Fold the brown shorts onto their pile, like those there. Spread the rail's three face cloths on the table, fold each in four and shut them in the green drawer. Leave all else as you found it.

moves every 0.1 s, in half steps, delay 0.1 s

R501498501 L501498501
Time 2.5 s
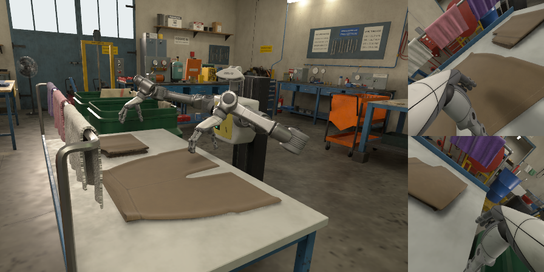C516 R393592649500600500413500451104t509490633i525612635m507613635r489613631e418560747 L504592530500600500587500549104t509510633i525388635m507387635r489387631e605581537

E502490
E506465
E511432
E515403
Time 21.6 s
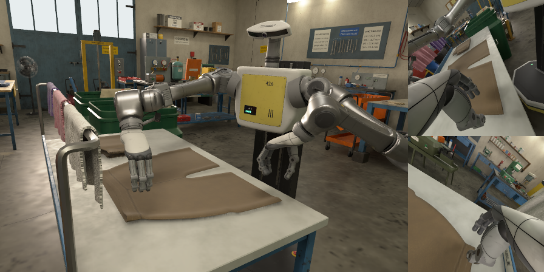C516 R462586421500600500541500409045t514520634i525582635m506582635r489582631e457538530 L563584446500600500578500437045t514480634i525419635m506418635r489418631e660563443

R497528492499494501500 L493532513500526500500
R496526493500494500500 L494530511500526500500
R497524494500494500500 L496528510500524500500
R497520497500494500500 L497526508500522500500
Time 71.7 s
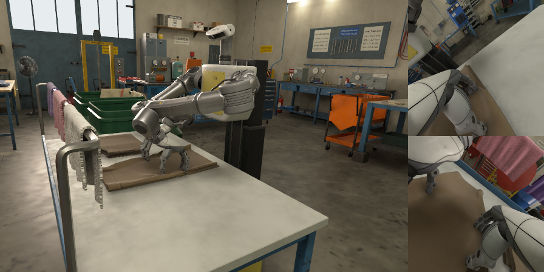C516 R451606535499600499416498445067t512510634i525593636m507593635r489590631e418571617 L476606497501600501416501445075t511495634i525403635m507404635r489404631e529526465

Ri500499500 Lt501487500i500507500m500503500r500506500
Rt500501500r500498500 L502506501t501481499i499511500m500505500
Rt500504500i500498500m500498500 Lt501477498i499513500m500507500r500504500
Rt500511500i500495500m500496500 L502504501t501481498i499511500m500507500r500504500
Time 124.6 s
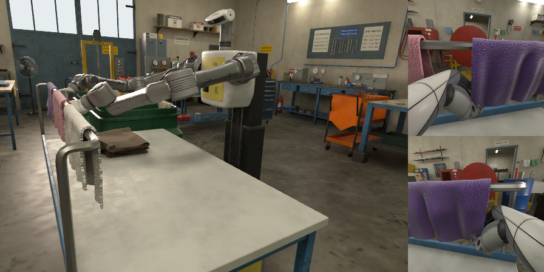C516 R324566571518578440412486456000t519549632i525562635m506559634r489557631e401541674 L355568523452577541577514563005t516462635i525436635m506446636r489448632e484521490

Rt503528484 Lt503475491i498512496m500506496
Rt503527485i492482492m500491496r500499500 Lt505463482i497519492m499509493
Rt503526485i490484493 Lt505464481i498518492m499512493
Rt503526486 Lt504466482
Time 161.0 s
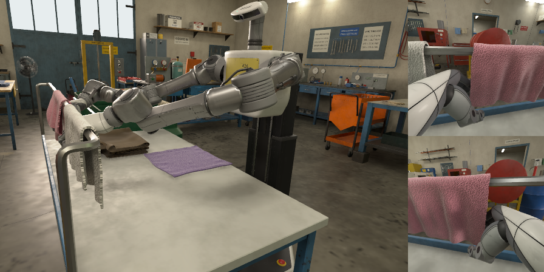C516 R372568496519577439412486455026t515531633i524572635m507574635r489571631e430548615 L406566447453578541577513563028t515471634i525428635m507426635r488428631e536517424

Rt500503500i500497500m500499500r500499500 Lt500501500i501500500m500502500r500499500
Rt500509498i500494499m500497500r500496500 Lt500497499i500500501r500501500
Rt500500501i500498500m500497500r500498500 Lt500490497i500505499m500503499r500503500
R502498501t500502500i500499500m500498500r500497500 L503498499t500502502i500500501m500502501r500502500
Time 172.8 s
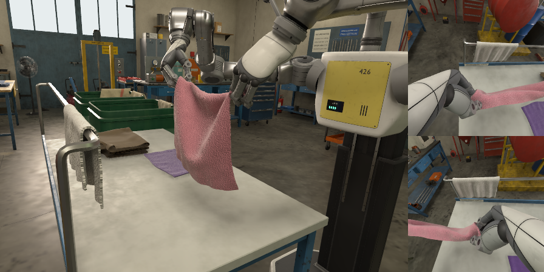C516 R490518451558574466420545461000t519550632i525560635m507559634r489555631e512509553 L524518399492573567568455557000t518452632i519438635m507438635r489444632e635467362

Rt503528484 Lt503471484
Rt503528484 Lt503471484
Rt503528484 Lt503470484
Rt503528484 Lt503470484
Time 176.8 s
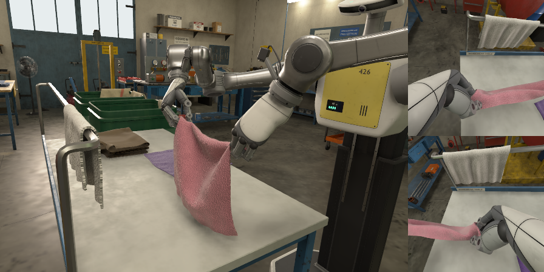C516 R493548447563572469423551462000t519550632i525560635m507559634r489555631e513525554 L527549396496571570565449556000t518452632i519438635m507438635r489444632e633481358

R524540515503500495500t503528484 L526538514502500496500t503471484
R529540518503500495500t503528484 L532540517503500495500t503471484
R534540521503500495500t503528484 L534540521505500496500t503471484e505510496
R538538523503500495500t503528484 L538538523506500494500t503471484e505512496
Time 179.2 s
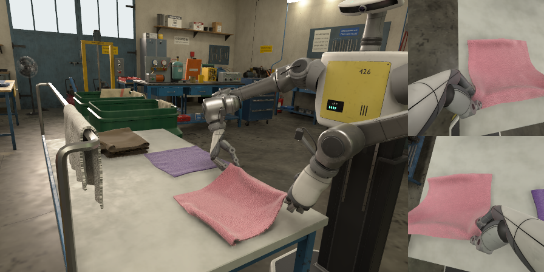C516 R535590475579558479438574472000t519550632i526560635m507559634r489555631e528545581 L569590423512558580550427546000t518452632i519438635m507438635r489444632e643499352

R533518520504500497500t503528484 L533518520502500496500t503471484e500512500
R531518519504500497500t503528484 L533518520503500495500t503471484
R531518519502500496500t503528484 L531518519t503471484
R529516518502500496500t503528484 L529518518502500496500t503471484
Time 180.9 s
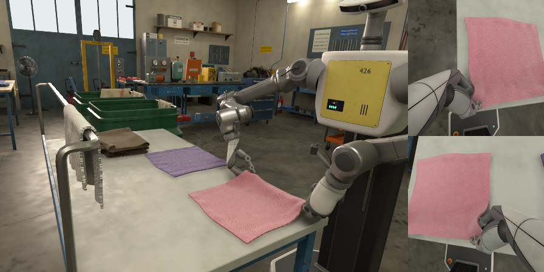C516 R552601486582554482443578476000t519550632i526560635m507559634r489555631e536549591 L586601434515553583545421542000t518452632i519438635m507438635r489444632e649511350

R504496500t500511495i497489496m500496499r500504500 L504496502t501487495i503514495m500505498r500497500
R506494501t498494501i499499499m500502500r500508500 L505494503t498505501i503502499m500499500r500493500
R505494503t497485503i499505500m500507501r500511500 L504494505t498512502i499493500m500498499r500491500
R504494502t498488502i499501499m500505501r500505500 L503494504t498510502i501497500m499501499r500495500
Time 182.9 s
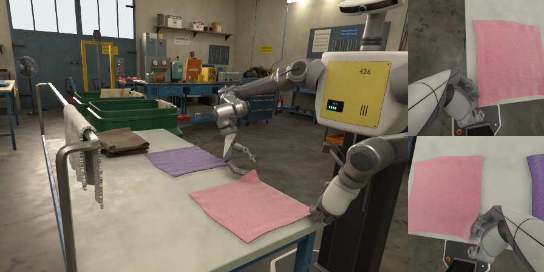C516 R549597494582554482443578476031t515527634i525574635m507574635r489574631e536541598 L592597428515554583545421542030t515472634i525426635m507426635r488426631e657505349

R489496521 L517496482
R491498516 L512496486
hold
hold
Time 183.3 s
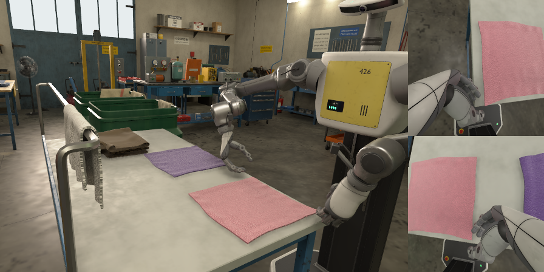C516 R546597498582554482443578476031t515527634i525574635m507574635r489574631e537537602 L595596424515553583545421542030t515472634i525426635m507426635r488426631e661502348

L502500501
hold
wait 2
Le513522498
Le526546498
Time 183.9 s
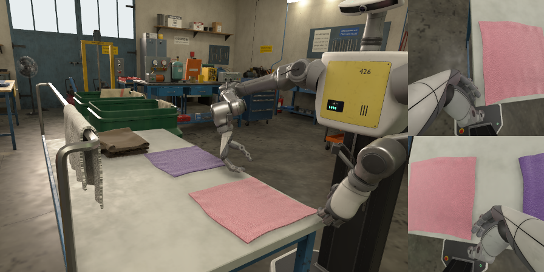C516 R546597498582554482443578476031t515527634i525574635m507574635r489574631e537537602 L595596424515554583545421542030t515472634i525426635m507426635r488426631e662503348

Le535558498
Le533562502
Le532560504
Le533564506
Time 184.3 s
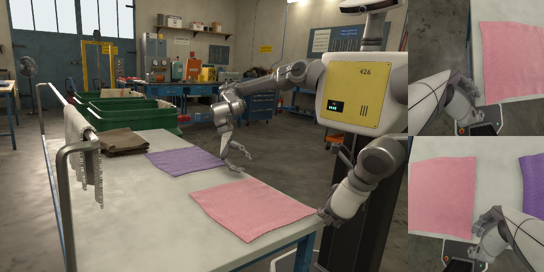C516 R546597498582554482443578476031t515527634i525574635m507574635r489574631e537537602 L595596424515554583545421542030t515472634i525426635m507426635r488426631e670515348

R502498501 Le531568510
Le530568512
Le528570515
Le519558515
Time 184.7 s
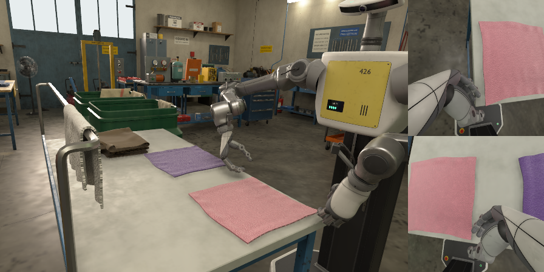C516 R546596498582554482443578476031t515527634i525574635m507574635r489574631e537537602 L595596424515554583545421543030t515472634i525426635m507426635r488426631e676529350

hold
hold
hold
R495492497495500504500t499497500i500503501m500503500r500503500 L497492496495502504500t500502500i500498500m500498500r500498500
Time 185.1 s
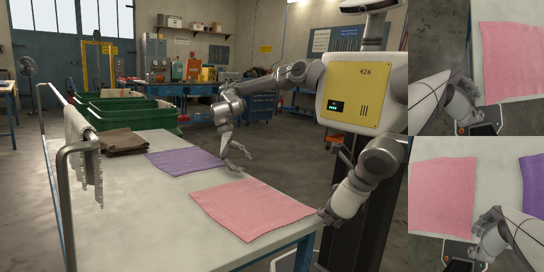C516 R546596498582554482443578476031t515527634i525574635m507574635r489574631e537537602 L595596424515554583545421542030t515472634i525426635m507426635r488426631e678533351

R489482494493500510500t499496500i500504501m500505500r500505500 L494484490493502510500t499505500i500495500m500495500r500495500
R484476491492500514500i500504500 L491478484491500513500
R482474488492500514500 L487478482491500513500
R478472486490498515500t500499500 L485476478490500515500
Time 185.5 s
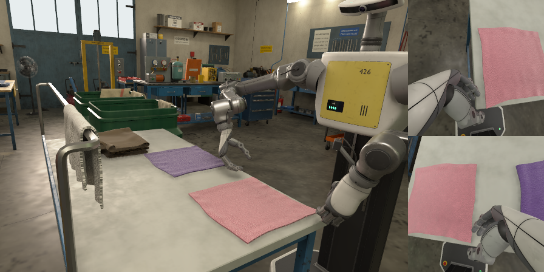C516 R543593496578559479438573472038t514524634i525578635m507579635r489579631e537535602 L593593421512559580550427546039t514476634i525422635m507422635r488421632e679530351

R475470484490498515500 L481472476490500515500
R470470479489500517500 L477470472489502517500
R466468475489500517500 L473472470489502517500
R462468473488500518500 L467472464488500518500
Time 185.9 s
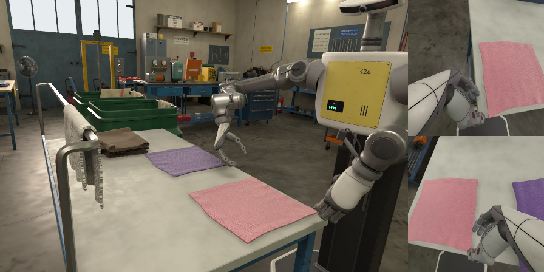C516 R537588492571566475430563466039t514523634i525579635m507579635r489579631e536534602 L588588415506566575558437551040t514477634i525421635m507421635r488421632e680527350

R458470468490500519500 L465470460488500518500
R454470464489500521500 L459470458487502520500
R452472458487498520500 L454474455487502520500
R449474455487498520500 L450476453487500520500
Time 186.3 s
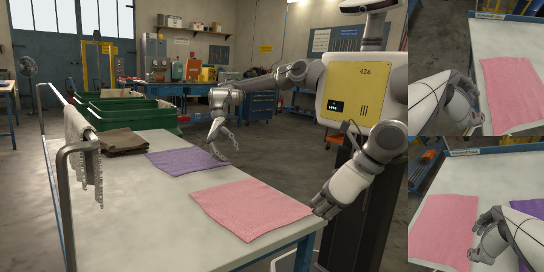C516 R527582485562573470422550461039t514523634i525579635m507579635r489579631e534535598 L579583406497573568567450556040t514477634i525421635m507421635r488421631e680526350

R445476450487500520500 L447476451487500520500
R443478446487500520500 L442478448485500519500
R442482444487500520500 L438480446485500519500
R440484443486500522500 L436484445487500520500
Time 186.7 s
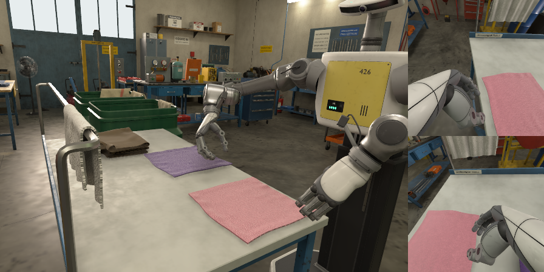C516 R516578475553577465418537457039t514523634i525579635m507579635r489579631e531538592 L569579397489578562572463559040t514477634i525421635m507421635r488421631e678526350

R439488440486500522500 L435486444486500522500
R440492438487500520500 L434490446487500520500e467512503
R440494438487500520500 L434492446487500520500
R442496439487500520500 L433494448487500520500
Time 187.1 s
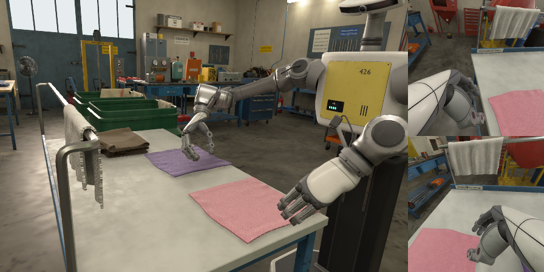C516 R500575460540581457414519453039t514523634i525579635m507579635r489579631e527545578 L552576383477581554577481561040t514477634i525421635m507421635r488421631e670529350

R444498440488500518500 L436496450486500517500
R447500442488502518500 L439498453486500517500
R450502446489502517500 L442498455488500518500
R457504449491500518500 L447500460489500517500
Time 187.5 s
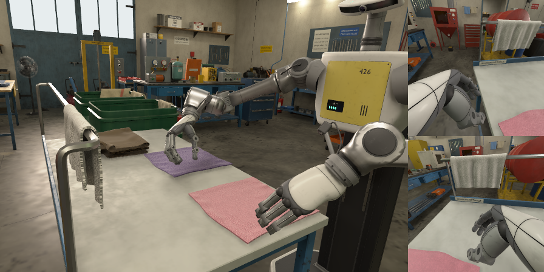C516 R488575448530582451412504452040t514523634i525579635m507579635r489579631e525550567 L538576372467582546579497561040t514477634i525421635m507421635r488421631e663533352

R461502454491500516500 L451500465490498515500
R466504461490500515500 L457502470491498513500
R471504469491502513500 L466502475493500512500
R484502483 L480500487495500509500
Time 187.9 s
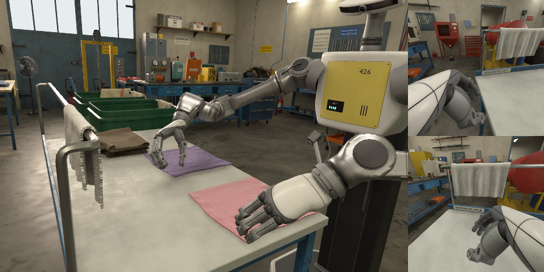C516 R479576438522581446413491451040t514523634i525579635m507579635r489579631e525553559 L528576364460582541579509561040t514477634i525421635m507421635r488421631e658537354

R497500494
R502498501499500502500
hold
hold
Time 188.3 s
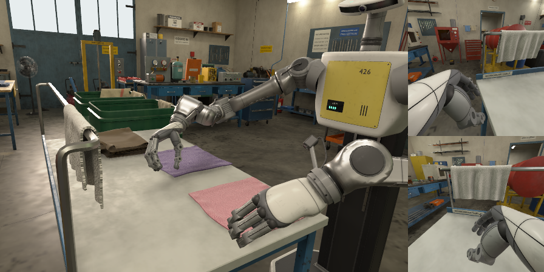C516 R478576436520581445413489452039t514523634i525579635m507579635r489579631e525554558 L526576363457581540579511561040t514477634i525421635m507421635r488421631e657538354

hold
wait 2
L501496503
hold
hold
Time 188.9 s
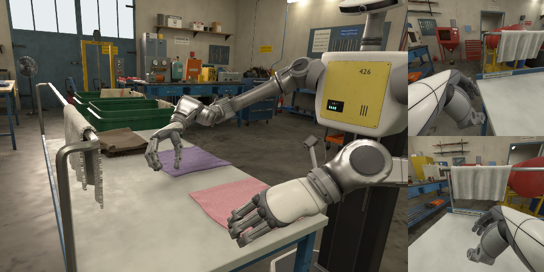C516 R478576436520581445413489452039t514523634i525579635m507579635r489579631e525554558 L526576363457581540579512561040t514477634i525421635m507421635r488421631e657538354

hold
B503498500
B510490500
B521480500
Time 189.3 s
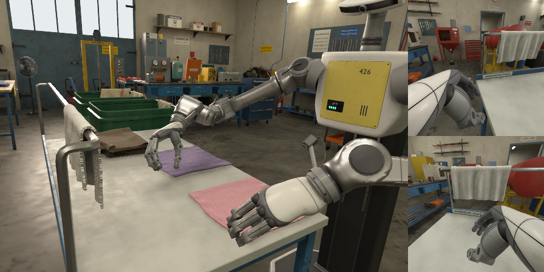C516 R477576436520581445413488452039t514523634i525579635m507579635r489579631e524554558 L525576363457581540579512561040t514477634i525421635m507421635r488421631e657538354

B532470500
B540464500
B544460501
B544460501
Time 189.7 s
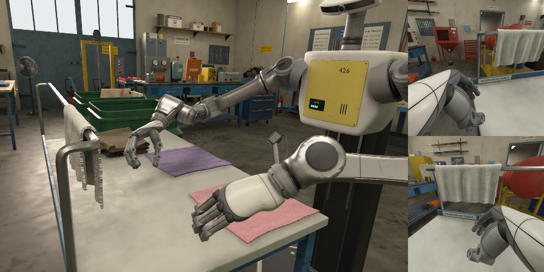C516 R454577440520581445413489452039t514523634i525579635m507579635r489579631e502554561 L502577367457581540579511561040t514477634i525421635m507421635r488421631e634539358

B541462500
B533468500
B524477500
B513488500
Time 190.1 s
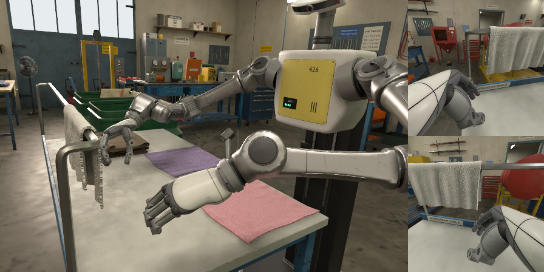C516 R435577444520581445413489452039t514523634i525579635m507579635r489579631e483554565 L483576370458581540579511561040t514477634i525421635m507421635r488421631e616538361

hold
hold
hold
hold
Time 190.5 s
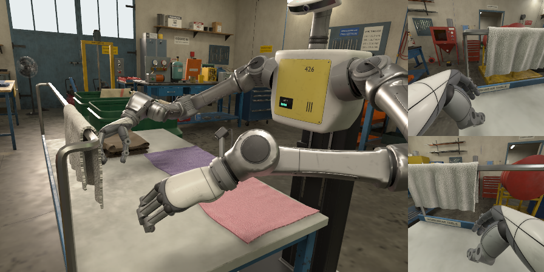C516 R435576443520581445413488452039t514523634i525579635m507579635r489579631e481554565 L483576370457581540578512561040t514477634i525421635m507421635r488421631e614538361

hold
hold
hold
hold
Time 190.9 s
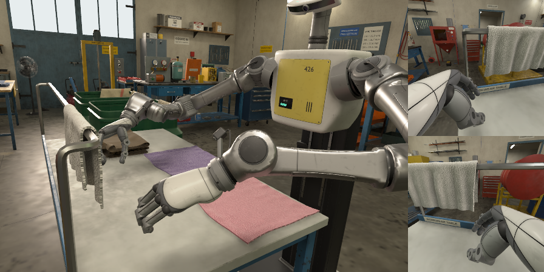C516 R434576443520581445413489452039t514523634i525579635m507579635r489579631e481554565 L482576370457581540579512561040t514477634i525421635m507421635r488421631e614538361

hold
hold
R496500498 L496500503
R493500496 L492502502
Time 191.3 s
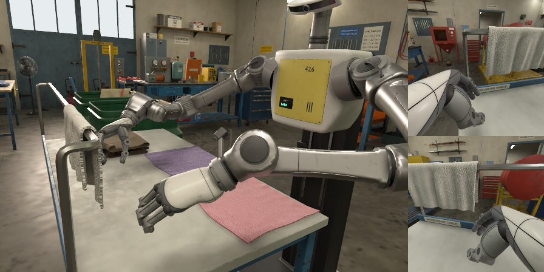C516 R434576443520581445413489452039t514523634i525579635m507579635r489579631e481554565 L482576370457581540578512561040t514477634i525421635m507421635r488421631e614539361

R489502494 L487504502
R488502493 L486506501
R486502492 L484506500
R487502491 L481506501
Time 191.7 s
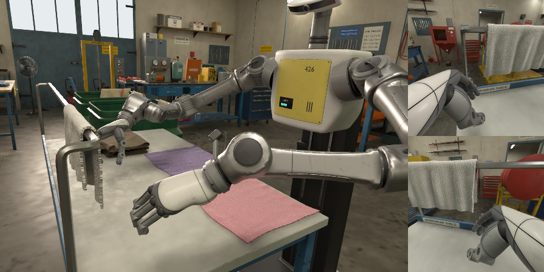C516 R431577441520581445413489452039t514523634i525579635m507579635r489579631e481553562 L479578370457581540579511561040t514477634i525421635m507421635r488421631e610539362

R483502489 L480506498
R482500488 L479504498
R480500487 L477504497
R480500487 L475502496
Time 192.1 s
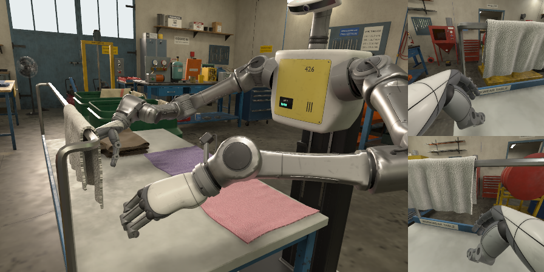C516 R427578439520581445413489452039t514523634i525579635m507579635r489579631e480552558 L474579369457581540579511561040t514477634i525421635m507421635r488421631e605540364

R478500486 L477502492
R476498485 L476498489
R474496481 L473496487
R472496480 L469496486
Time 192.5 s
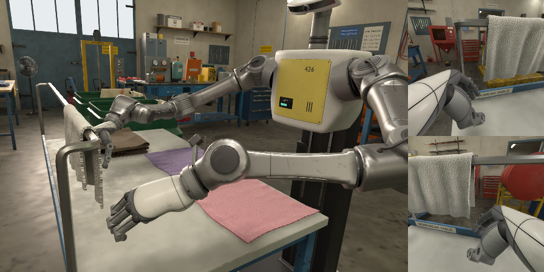C516 R421578435520581445413489452039t514523634i525579635m507579635r489579631e478550553 L468580367457581540579511561040t514477634i525421635m507421635r488421631e600539365

R475496480 L472496485
R480494482 L475496487
R489488483 L480490496
R500484484 L483484502
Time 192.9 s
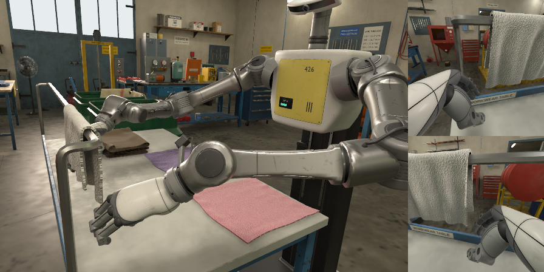C516 R417577431520581445413489452039t514523634i525579635m507579635r489579631e477548546 L462579364457581540579511561040t514477634i525421635m507421635r488421631e593537367

R506480481 L484478512
R511476479 L485474519500498500500
R512476482 L487476520
R511476483 L490478518
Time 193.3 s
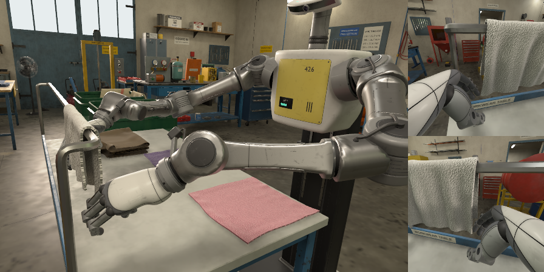C516 R418574427520581445413489452039t514523634i525579635m507579635r489579631e477547544 L459575367457581540578511561040t514477634i525421635m507421635r488421631e591536368

R511478483 L490478518e482488504
R513478484 L491478516e482486504
R513482489 L494480515
R510482490 L496482516
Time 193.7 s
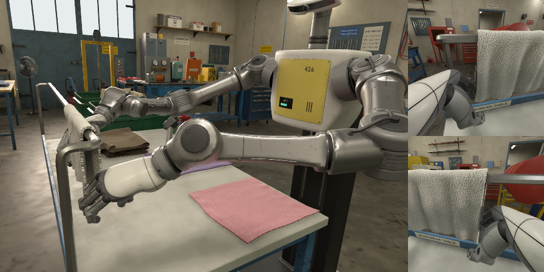C516 R420569423520581445413489452039t514523634i525579635m507579635r489579631e476545541 L457571370457581540578511562040t514477634i525421635m507421635r488421631e588534368

R509484491 L494484515
R509484491 L495484513
R508486493 L496486512
R507488495 L497488510
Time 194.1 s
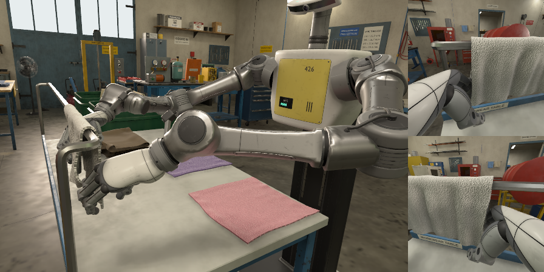C516 R421567421520581445413489452039t514523634i525579635m507579635r489579631e476544539 L455568372457581540578511561040t514477634i525421635m507421635r488421631e587533368

R505492498
R504496500
hold
hold
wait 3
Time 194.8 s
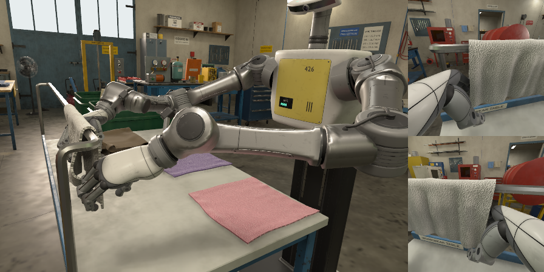C516 R422566420520581445413489452039t514523634i525579635m507579635r489579631e476544539 L455568373457581540578511561040t514477634i525421635m507421635r488421631e587533369

R503498504
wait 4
Rt500503500i500497500m500496500r500496500 Lt501497500i500503500m500503500r500503500
Rt500504500i500499500m500499500r500494500 Lt500495500i500501500m500501500r500505500
Rt501514497i499494499m499496499 L502498501t501488498i499505499m500503499r500505500
